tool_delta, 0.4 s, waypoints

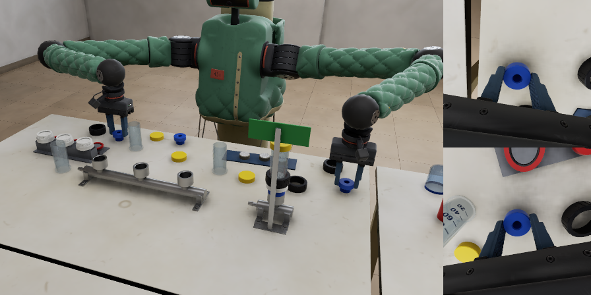R -350 582 1187, 0 100 0, -95 0 32, 40. L 349 583 886, 0 100 0, -95 0 32, 40. Base. Camera 612, 0 48 88, 100 -1 0

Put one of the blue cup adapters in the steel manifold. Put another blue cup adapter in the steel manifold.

R503499478500500500489 L501503477500500500489
